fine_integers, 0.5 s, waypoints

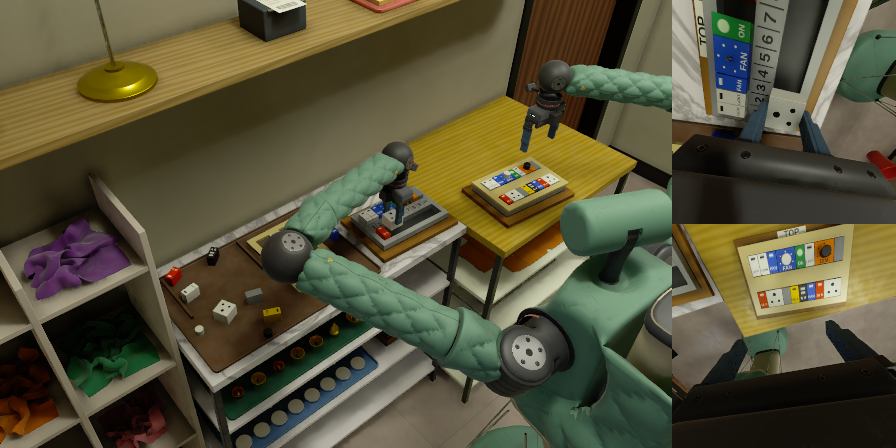R 539 -348 1105, 0 0 -100, 0 -100 0, 110. L 671 85 941, 0 0 -100, -100 0 0, 44. Base. Camera -344 1020 2130, 61 -44 -67, -58 -81 0
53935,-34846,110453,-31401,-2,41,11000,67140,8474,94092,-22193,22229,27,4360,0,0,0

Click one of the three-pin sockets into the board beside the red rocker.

53938,-34826,110464,-31410,-3,22,11000,67139,8396,94021,-22235,22203,2,3383,3,3,2
